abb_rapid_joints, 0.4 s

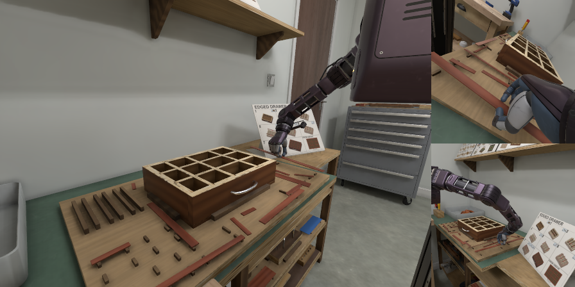R joints 63 71 -105 73 141 -58 -102, 354 -369 52, -17 4 -98, 22 98 0, 7, tips 15 23 91, 15 49 93, 5 37 57, -8 34 51, -17 33 47. Torso joints 731. Base. Camera 106 458 322, 57 -78 -25, -81 -59 0
MoveAbsJ [62.7,71.3,-105.3,72.6,140.8,-58.1,-102.0], vmax, fine, tool0;
g_MoveTo 7.1;
Set_thumb [14.8,22.9,91.4];
Set_index [15.4,48.6,93.0];
Set_middle [5.2,36.6,57.1];
Set_ring [-8.0,33.8,51.4];
Set_little [-17.3,33.2,46.8];
Set_torso [731.3];
Set_base [0.0,0.0,0.0];

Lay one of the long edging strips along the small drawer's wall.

MoveAbsJ [65.4,74.1,-104.5,76.4,138.3,-59.5,-98.6], vmax, fine, tool0;
g_MoveTo 0.0;
Set_thumb [14.7,26.5,89.0];
Set_index [16.7,42.0,89.4];
Set_middle [5.2,36.6,53.2];
Set_ring [-8.0,33.7,48.4];
Set_little [-17.6,33.3,43.7];
